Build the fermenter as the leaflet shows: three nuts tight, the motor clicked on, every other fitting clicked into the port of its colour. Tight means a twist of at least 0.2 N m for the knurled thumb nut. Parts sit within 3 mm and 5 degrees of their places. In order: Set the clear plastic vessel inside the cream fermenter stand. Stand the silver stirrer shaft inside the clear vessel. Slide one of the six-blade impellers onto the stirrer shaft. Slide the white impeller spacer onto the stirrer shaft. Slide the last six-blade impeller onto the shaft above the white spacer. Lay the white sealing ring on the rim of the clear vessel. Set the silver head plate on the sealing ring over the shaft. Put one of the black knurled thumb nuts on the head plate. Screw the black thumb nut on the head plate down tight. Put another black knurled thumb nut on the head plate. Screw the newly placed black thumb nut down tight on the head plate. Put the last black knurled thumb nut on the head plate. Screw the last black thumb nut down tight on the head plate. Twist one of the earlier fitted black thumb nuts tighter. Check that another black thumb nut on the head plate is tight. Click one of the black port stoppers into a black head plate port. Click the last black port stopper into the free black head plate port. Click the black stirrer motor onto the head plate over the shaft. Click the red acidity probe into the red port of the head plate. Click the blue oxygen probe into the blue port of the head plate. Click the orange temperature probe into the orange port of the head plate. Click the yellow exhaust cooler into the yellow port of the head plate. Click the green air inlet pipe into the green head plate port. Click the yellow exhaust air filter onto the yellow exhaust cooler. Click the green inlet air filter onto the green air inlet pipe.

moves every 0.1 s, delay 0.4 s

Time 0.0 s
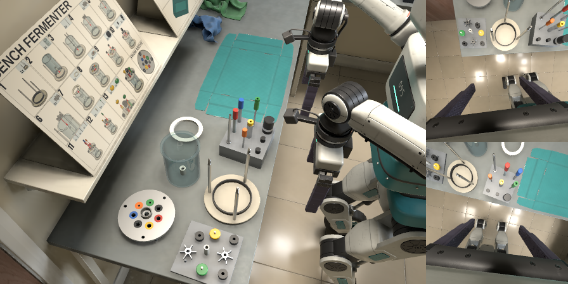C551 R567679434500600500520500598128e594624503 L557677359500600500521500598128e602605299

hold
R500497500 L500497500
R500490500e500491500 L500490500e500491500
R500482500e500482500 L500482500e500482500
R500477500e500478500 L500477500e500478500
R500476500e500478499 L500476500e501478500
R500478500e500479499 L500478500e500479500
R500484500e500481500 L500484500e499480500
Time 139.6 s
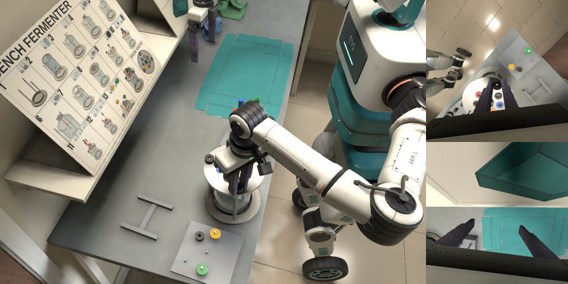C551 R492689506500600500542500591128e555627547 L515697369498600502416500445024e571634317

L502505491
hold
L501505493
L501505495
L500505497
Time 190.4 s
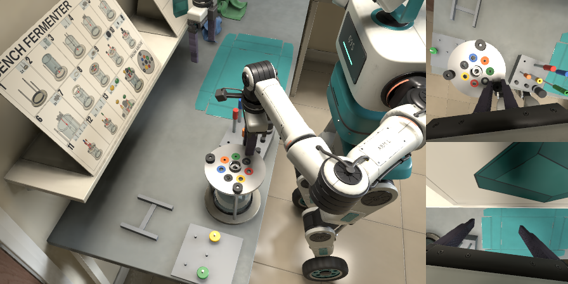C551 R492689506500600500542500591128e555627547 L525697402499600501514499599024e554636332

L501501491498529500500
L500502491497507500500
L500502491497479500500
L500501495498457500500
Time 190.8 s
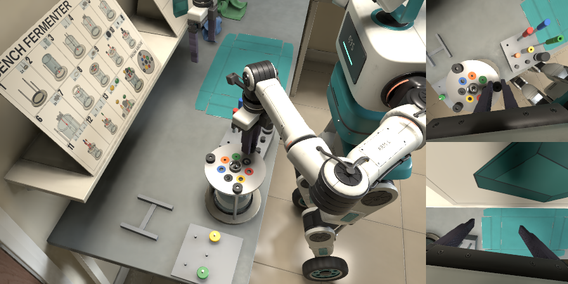C551 R492689506500600500542500591128e555627547 L525697403500600503577498563024e554636331

L499500498499447500500e500495501
L497500499499445500500
L498500499499444500500
L499500499499444500500
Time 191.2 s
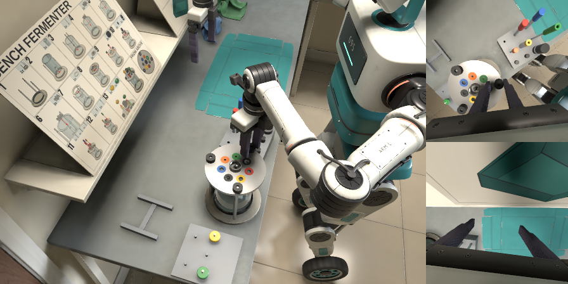C551 R492689505500600500542500591128e555627546 L526697400501600501561499580037e555636331

L500500499500445500500e501495500
L500500500500446500500
L500500500500446500500
L501501500500446500500
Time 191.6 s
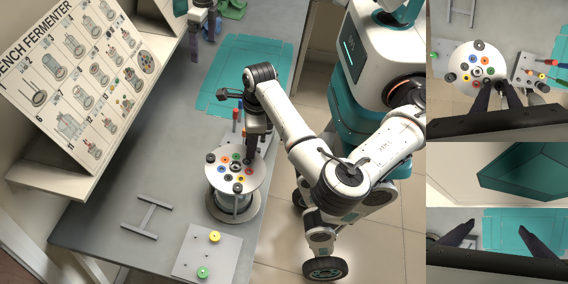C551 R492689506500600500542500591128e555627547 L525697400500600500482500598036e555635331

L500500500500446500500e500496501
L500500500500446500500
L500500501500446500500
L500500500500446500500
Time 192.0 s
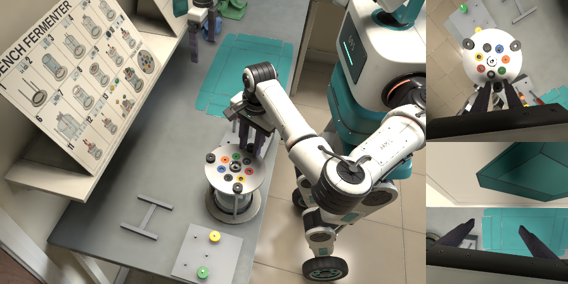C551 R492689506500600500542500591128e555627547 L525698400500600500415500553036e555634331

L500500500501446500500e502495499
L499500500501446500500
L498499500500446500500
L498499500500445500500
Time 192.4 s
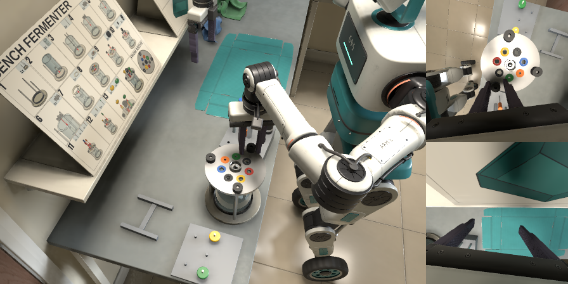C551 R492689506500600500542500591128e555627547 L525698400500600500403500475036e555633331

L498500500500445501500
L499500499499446500500e500494501
L500500499500446500500
L499500499500446500500
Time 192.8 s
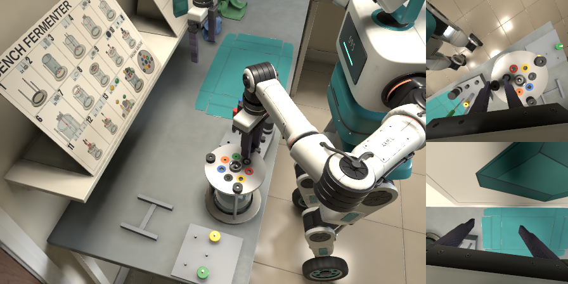C551 R492689506500600500542500591128e555627547 L526697400500600501453501412036e555631331

L500500500500446500500
L500500500500446500500e500494502
L500500501500446500500
L500500500500446500500
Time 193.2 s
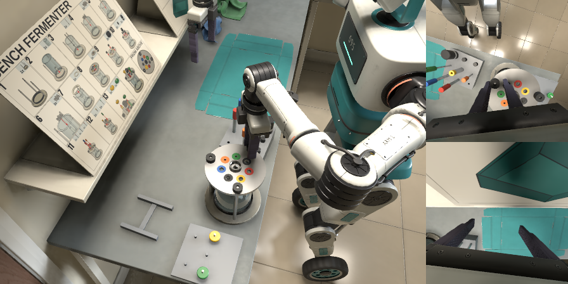C551 R492689506500600500542500591128e555627547 L525698400500600501533501405036e556630331

L500500500500446500500
L500500500500449499476
L500500500500469499500e501495500
L500500500
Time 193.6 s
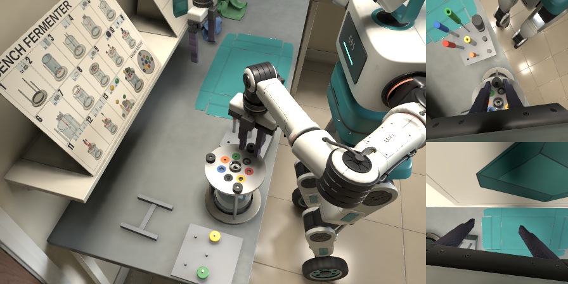C551 R492689506500600500542500591128e555627547 L525698400499600500595501469036e556628331

hold
hold
hold
hold
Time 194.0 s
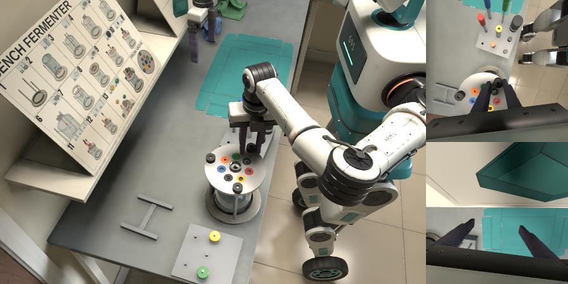C551 R493689506500600500542500591128e555627547 L526698400501600500600499506024e556626332

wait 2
L495500500500523502500
L495500500500546502500
L496500500500554501500
L497500499501554501500
L498500499501555501500e501503498
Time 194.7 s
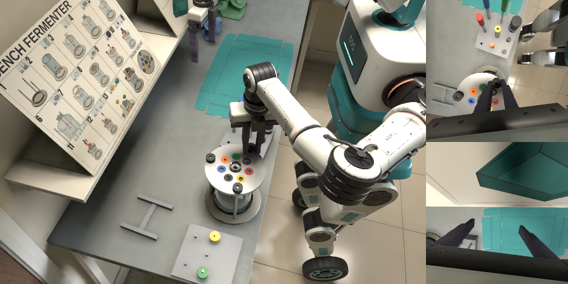C551 R492689506500600500542500591128e555627547 L526698400501600500600499502024e556627332

L499500499500555501500
L500500498500555501500
L500500497501555501500
L501500496500555501500e503501496
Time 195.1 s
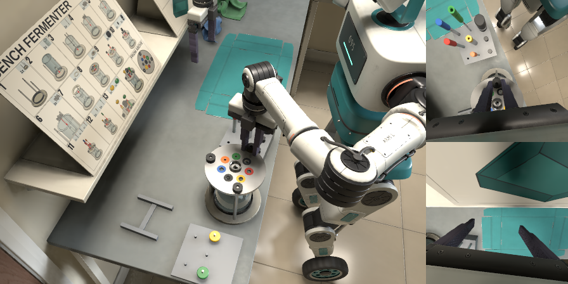C551 R492689506500600500542500591128e555627547 L525698401501600500572500430024e555629332

L501500495500555501500
L501500494500555501500
L501500493499555501500
L501501493499555501500
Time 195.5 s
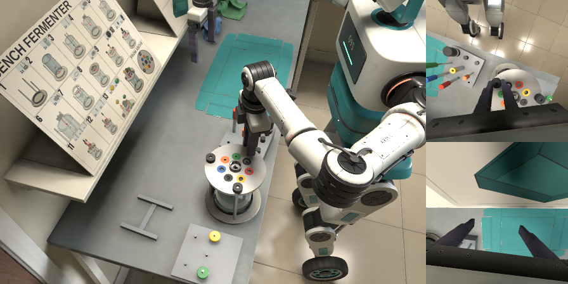C551 R492689506500600500542500591128e555627547 L525698402500600501498501400024e555630332

L500501492498555501500
L499501492498555501500e501500499
L499501492498555501500
L498502491498555501500
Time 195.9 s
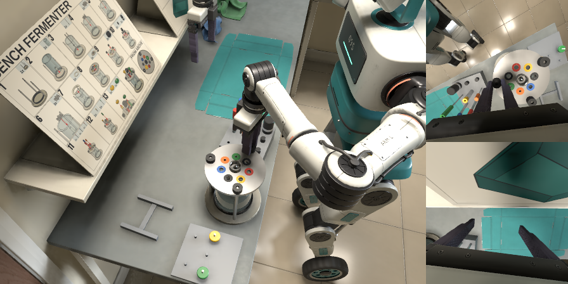C551 R492689506500600500542500591128e555627547 L525697402500600502426501433024e555632331

L497502491498555502500
L496502492498554502500
L495502492498554502500e500500500
L494502492498555502500e500499500
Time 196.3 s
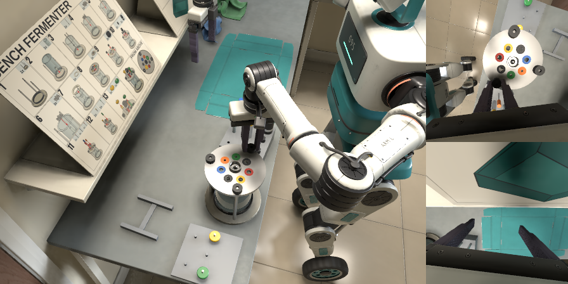C551 R492689506500600500542500591128e555627547 L526697402501600503400501509024e555633331

L493502493498554502500e500502499
L492502494499554502500e500504499
L491501494499554502500e501502498
L491501494500554502500e501502499
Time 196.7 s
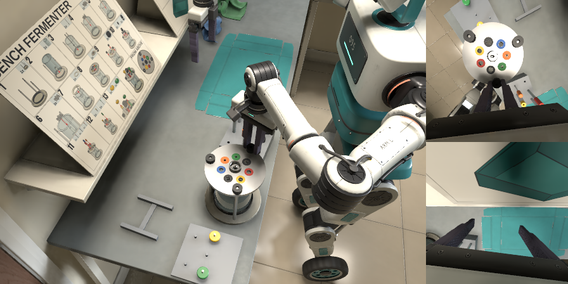C551 R493689506500600500542500591128e555627547 L527697402502600502439499579024e555634331

L492501495500554503500e501502499
L492501495500554503500
L492500496500551502512
L493500496501532502500
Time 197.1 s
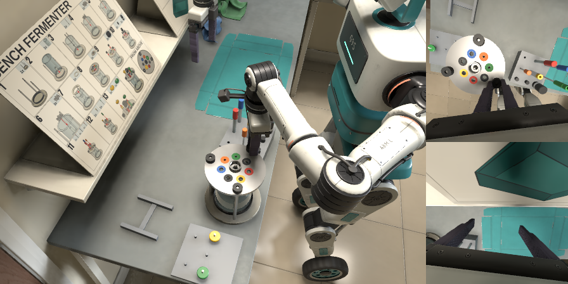C551 R493689506500600500542500591128e555627547 L527698401502600501516499599024e555635331

L493500497501509502500
L496500498501481501500
L499500500500457501500
L498500500500447501500e501494500
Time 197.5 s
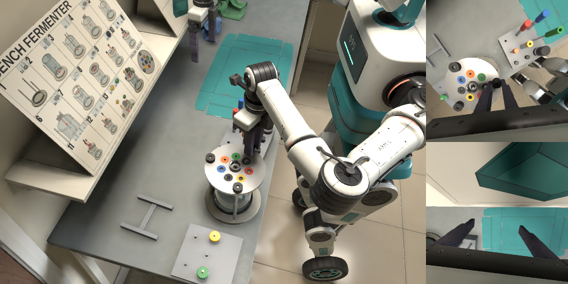C551 R492689506500600500542500591128e555627547 L527698401501600500579499561024e554636331

L498500499500446500500
L498500498500445500500
L498500498500445500500
L498500499500445500500
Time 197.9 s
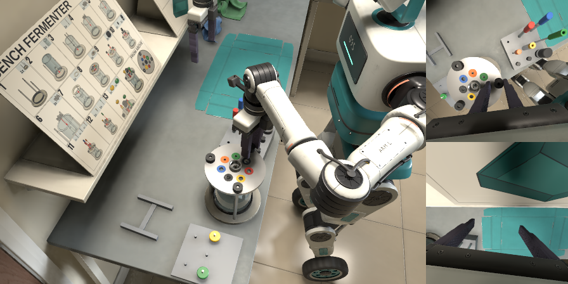C551 R492689506500600500542500591128e555627547 L526698401500600500551500586036e555635331

L499500499500446500500
L500500500500446500500e500495501
L501500500500446500500
L501500500500446500500
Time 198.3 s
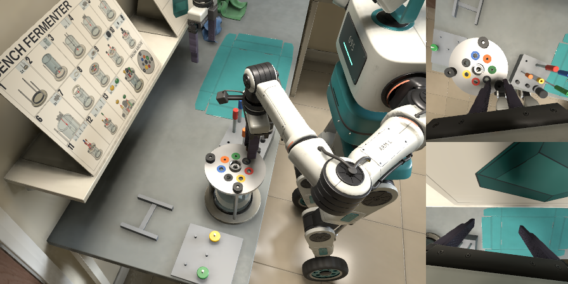C551 R492689506500600500542500591128e555627547 L525698400500600501471499596036e555635331

L500500500500446500500
L500500500500446500500e501496499
L500500500500446500500
L500500500501446500500
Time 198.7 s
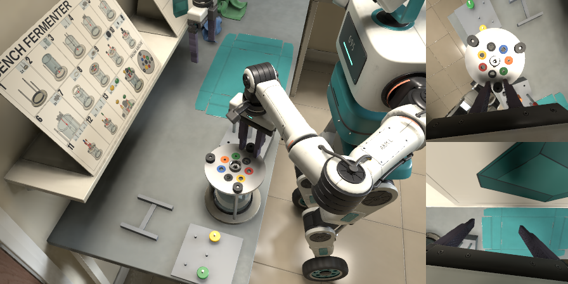C551 R492689506500600500542500591128e555627547 L525698400500600500410500544036e555633331

L500500500501446500500
L499500500500446500500e501495499
L498500500500446500500
L498500500500446500500
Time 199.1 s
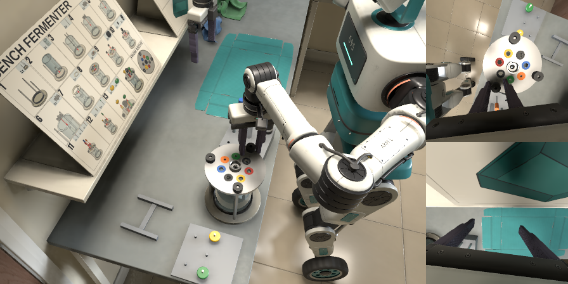C551 R492689506500600500542500591128e555627547 L525698400500600500407500464036e555632331

L498500499500445500500
L498500498500445500500e502494499
L498500498499446500500
L499500499499446500500
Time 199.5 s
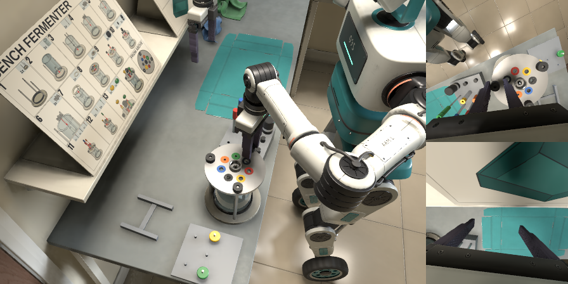C551 R492689506500600500542500591128e555627547 L526698401500600501462501407036e555631331

L500500500500446500500
L500500500500446500500
L500500500500446500500e501495500
L500500500500446500500
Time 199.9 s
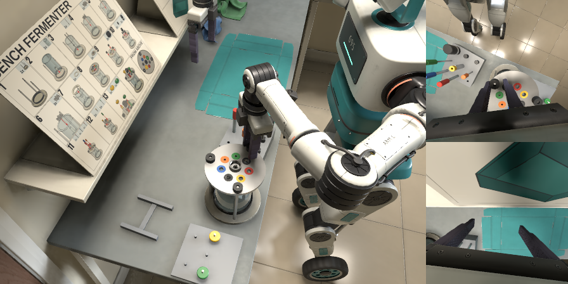C551 R492689506500600500542500591128e555627547 L525698400500600500543500410036e555629331

L500500500500450500476
L500500500500469500500
hold
hold
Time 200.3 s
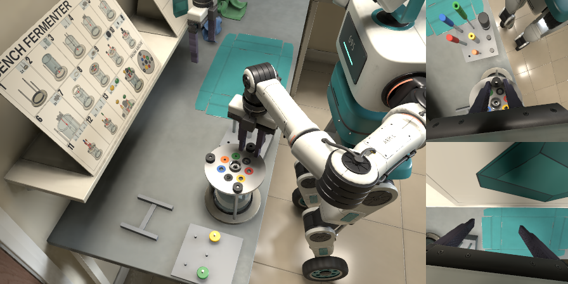C551 R492689506500600500542500591128e555627547 L525698400500600500595501470036e556627331

hold
hold
hold
L496500500500523501500
